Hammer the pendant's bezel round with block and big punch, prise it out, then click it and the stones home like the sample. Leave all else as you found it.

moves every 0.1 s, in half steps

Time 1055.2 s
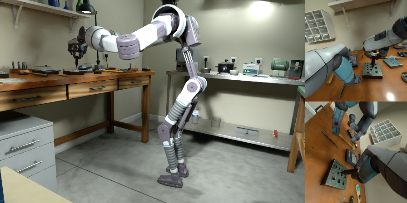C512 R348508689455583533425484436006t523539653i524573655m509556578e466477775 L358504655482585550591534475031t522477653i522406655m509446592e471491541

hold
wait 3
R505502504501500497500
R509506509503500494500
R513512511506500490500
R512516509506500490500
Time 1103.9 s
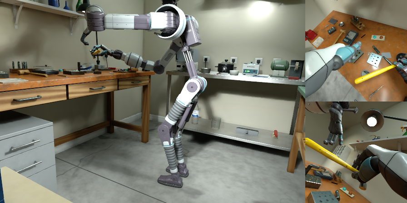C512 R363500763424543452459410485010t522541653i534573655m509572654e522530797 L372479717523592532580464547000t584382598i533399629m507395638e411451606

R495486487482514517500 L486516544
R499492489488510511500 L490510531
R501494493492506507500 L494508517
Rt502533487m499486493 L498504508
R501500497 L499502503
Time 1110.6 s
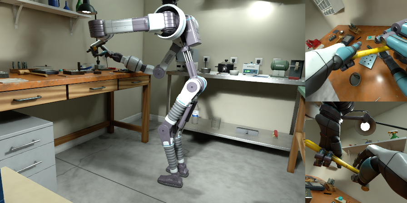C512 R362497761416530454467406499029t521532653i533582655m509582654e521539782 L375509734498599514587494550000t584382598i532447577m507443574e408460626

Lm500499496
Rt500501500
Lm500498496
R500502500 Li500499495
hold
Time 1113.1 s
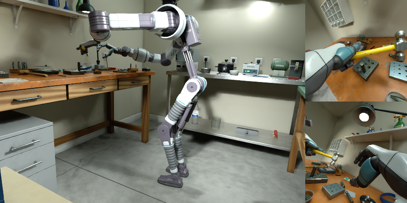C512 R378500767434558453436423494059t521518653i533598655m509598654e537507826 L362509687474595518591518536000t584382598i532449575m507445571e425456574

R475522443501496465500 L476500402504508516500
R473522439502496462500 L474500395507508517500m501497495
R475522438504496461500 L475504397507510517500
R475522438503496464500 L480512410506508515500
R475522438502496467500 L484520429504506511500m500497495
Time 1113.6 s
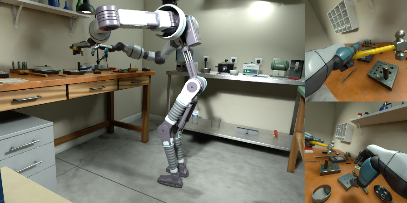C512 R373507751459578452415449490059t521518653i533598655m509598654e520504820 L355511660463590522591531529000t584382598i532449575m507445571e444454551

R474520439502498471500 L488530454504504507500
R472514440502498478500 L493532474503502505500
R471508438502498487500 L499526489
R472502440502500495500 L500518496e500496500
R477500449501500497500 L500506500
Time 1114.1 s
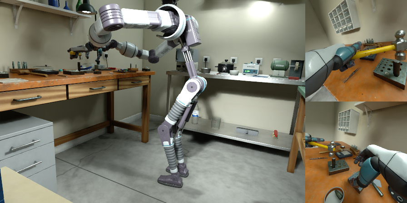C512 R365511734475584452407465488059t521518653i533598655m509598654e504502810 L353518653459589523590534527000t584382598i532449575m507445571e448454547

R481500458e471496477
R485498469
R491498480
hold
L502498499504500500500
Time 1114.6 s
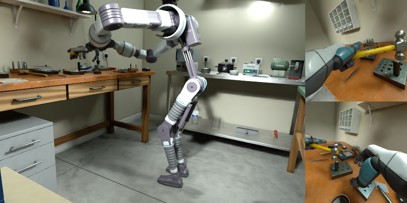C512 R362511726475584452407466488059t521518653i533598655m509598654e499502806 L353519653459589523590534527000t584382598i532449575m507445571e448454547

hold
hold
R500500500
hold
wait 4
L501494502
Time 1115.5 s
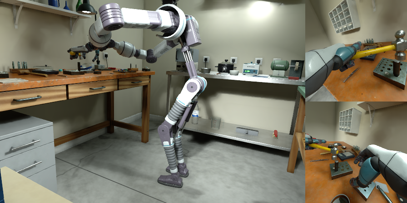C512 R362511727475584452407465488059t521518653i533598655m509598654e499502806 L354519653459588523590534527000t584382598i532449575m507445571e448454547

hold
hold
hold
L485442497532494521500
L470412496551490538500
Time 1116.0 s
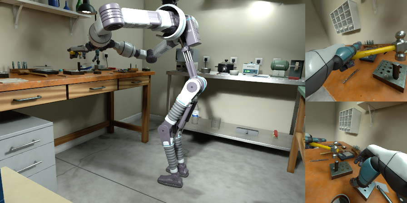C512 R362511727475584452407465488059t521518653i533598655m509598654e499502806 L352514654454584529587537532000t584382598i532449575m507445571e449454545

L477522499506496527500
L492676511447500504500e436562567
L497658515452500496500e444550560
L495462503515500503500e513484486
L502328483556498506500e562442434
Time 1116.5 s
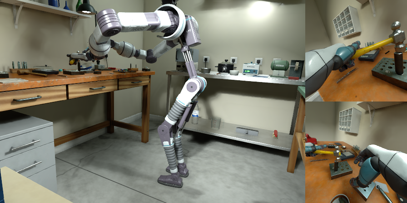C512 R361512727475584452407466488059t521518653i533598655m509598654e499502806 L348525655445579526582547531000t583381597i532450575m507446567e446459549

L505416488522498502500m500496498
L509612504456500495500
L498684517439502492500e437562569
L489512508500500500500e498498501
L497340486556498506500e560442435
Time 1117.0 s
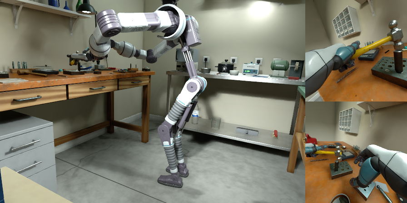C512 R361512727475584452407466488059t521518653i533598655m509598654e500502806 L348527655445580524583548530000t583380596i533450575m507447566e445460550

L506384483532498505500
L513572499469500497500
L501694515435502490500e431564574
L488556511485500497500e481512520
L493362492549500505500e553450443
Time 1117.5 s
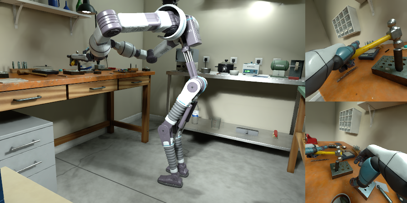C512 R362512727475584452407466488059t521518653i533598655m509598654e500502806 L348528655445581523583548529000t582379595i533450575m507447566e444460551

L505358484542498506500e546454452
L515528494483500498500e485510515
L506688511433500491500e433564573
L491596512470500496500i500498497m500497500e470532532
L490406499534500504500e539466458
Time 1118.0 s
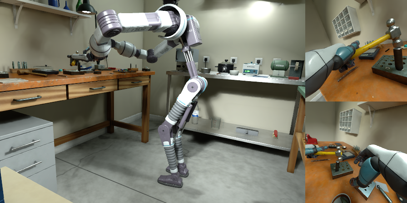C512 R362512727475584453407465488059t521518653i533598655m509598654e500502806 L348529655445581521583549528000t581378594i533450575m507447567e444461551

L501390486531500503500
L512468493504500503500i501496495m500495500
L511532499490500499500
L494524506
L491506505
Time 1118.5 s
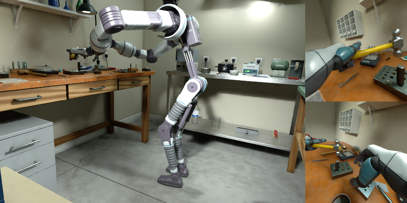C512 R362511727475584452407465488059t521518653i533598655m509598654e500502806 L349519653444578528582547532000t583382598i532450575m508447565e447458548

hold
hold
hold
hold
hold
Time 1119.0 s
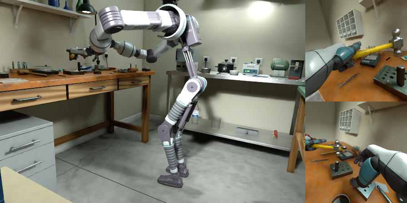C512 R362511726475584452407465488059t521518653i533598655m509598654e499502806 L349519653444578527582547532000t583382598i532450575m508447565e447458548

hold
hold
hold
hold
L516434496521498505500
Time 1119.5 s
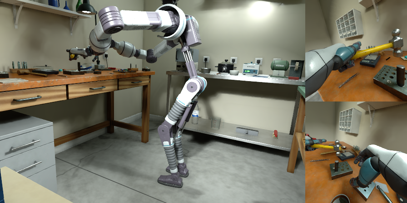C512 R362511727475584452407465488059t521518653i533598655m509598654e499502806 L349520654444578527582547532000t583382598i532450575m508447565e447458548

L528398494531498506500
L523510501492500498500e498498501
L510672510442500486500i500496496e437552564
L497658515450500488500e442552561
L493464504515500503500e515488485
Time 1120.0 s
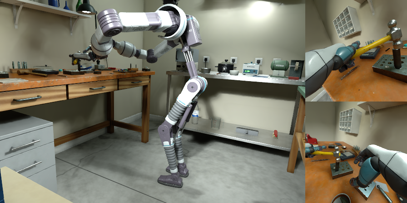C512 R362511727475584453407465488059t521518653i533598655m509598654e500502806 L352529655446583517583549527000t581377594i532449575m508447568e444461552

L502332483554500511500e565442432
L505418488519500506500e526474472
L509612504457500492500e454536548
L498682517440500487500
L487510509500498500500
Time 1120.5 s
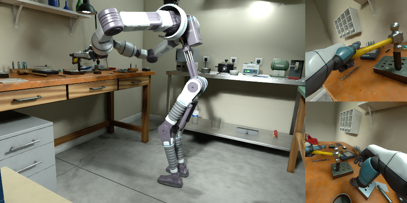C512 R363511726475584453407465488059t521518653i533598655m509598654e500502806 L353529654446582516583549526000t580377594i532449575m508447568e444461552

L498344488553498510500
L507386484531498506500e536462462
L512570498469500494500e466520534
L501692515436502487500e428562576
L488556511484500495500e484516516
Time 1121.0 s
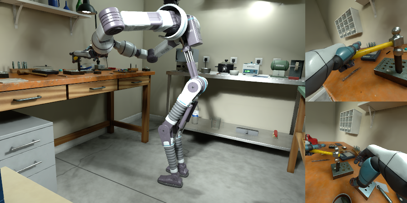C512 R364510726475584453407465488059t521518653i533598655m509598654e500502806 L354529653446582516583549526000t581378595i532449575m508447568e444461551

L493366492546500509500e555452442
L505360484540498510500
L514530497483500498500
L504688511435500485500e429564575
L489594513471500493500e468528533
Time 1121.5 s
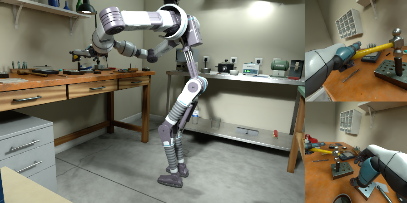C512 R364510726475584453407465488059t521518653i533598655m509598654e500502806 L354528653446583516583549526000t582379595i532449575m508447567e444461551

L490392499538500507500e543458454
L504344482549498510500
L511486492498500501500
L507672508439500488500e434558571
L494630515458500491500
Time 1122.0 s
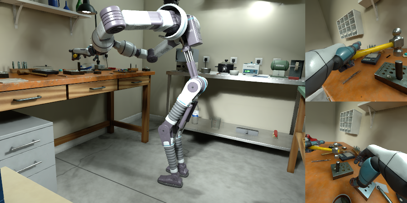C512 R364510726474584453407465487059t521518653i533598655m509598654e500502806 L354527652446582517583549527000t583380597i532449575m508447566e445460550

L489426504528500505500
L500334484553498510500
L510450490509500504500e511482487
L511644503447500490500e443544559
L496658514449500489500
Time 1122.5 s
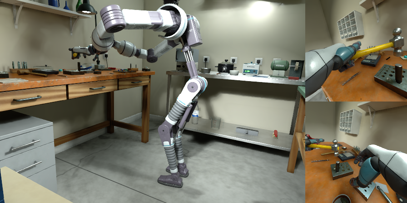C512 R364510725474584453407465487059t521518653i533598655m509598654e500502806 L354524652445581520583549529000t583381597i532449574m508447566e446459549

L488470507513500502500
L499336485555498509500
L507418487521498505500e521472477
L512610500457500492500e453532547
L500680516440502487500e434560571
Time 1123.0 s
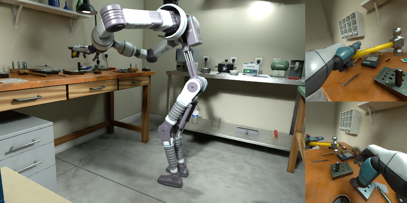C512 R364509726474584453407465487059t521518653i533598655m509598654e499502806 L354521652445580522582548530000t583381597i532449574m508447566e447458548

L489512508500500500500e500502500
L496344489553498510500e561444437
L506390485532498508500
L512572498469500494500
L502694512435502485500e431566574
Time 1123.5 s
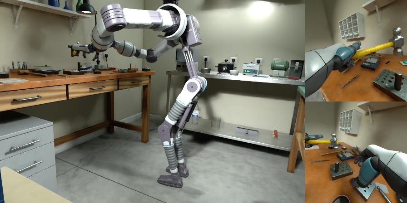C512 R364509726474584453407465487059t521518653i533598655m509598654e499501806 L354518652444579525582547532000t583381597i532449574m508447566e448457547

L490556510485500497500e482514517
L493366492546498509500e552450444
L505364484539498508500
L513528495483500498500
L506692511435502485500e431564574
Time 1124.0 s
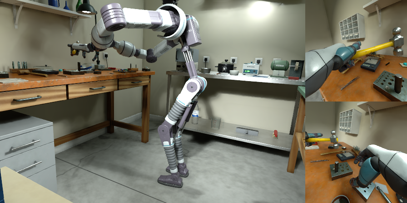C512 R363509726474584453407465487059t521518653i533598655m509598654e499501806 L353515652444578527582547533000t583381597i532449574m508447566e449456546

L491596512471500493500e469528531
L492394498538500507500e543460454
L504346482549498510500e557448441
L511484494498500501500e500498500
L507670508440500487500e434558571
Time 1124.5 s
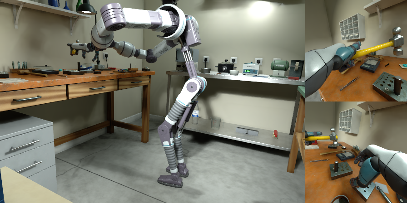C512 R363509726474584452407465487059t521518653i533598655m509598654e499501806 L353513652443577529581547534000t583381597i532449575m508447566e450455545

L496632514458500491500
L488428502526500506500
L499334482554498511500
L510450490511498503500e511482487
L512642505446500489500e443544559
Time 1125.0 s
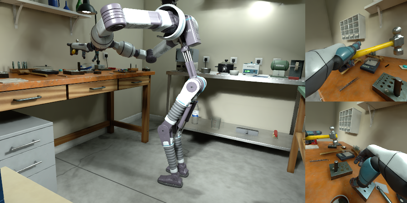C512 R362510726475584452407465487059t521518653i533598655m509598654e499501806 L353512652443576531581546536000t583381597i532449574m508447566e450455545

L497656515449502489500e444550560
L489472504513500502500e515488485
L498336483556498510500e565446432
L507418487522498506500e526476472
L512608500457500492500e454534546
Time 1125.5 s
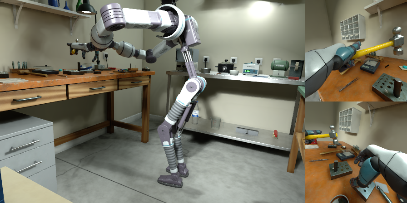C512 R362510726475584452407465487059t521518653i533598655m509598654e499501806 L352510653442575532581546537000t583381597i532449574m508447566e451455544

L501682515439500485500e434560571
L489516508497500499500e500504500
L497388490538500507500e549458448
L506422485519498506500e524474473
L511500496496500500500
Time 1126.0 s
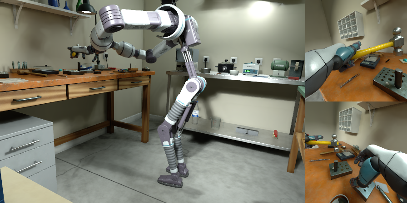C512 R362511727475584452407465488059t521518653i533598655m509598654e499502806 L352515653444577529582547534000t583381597i532449575m508447566e449456546

L502534504489500497500
hold
hold
hold
hold
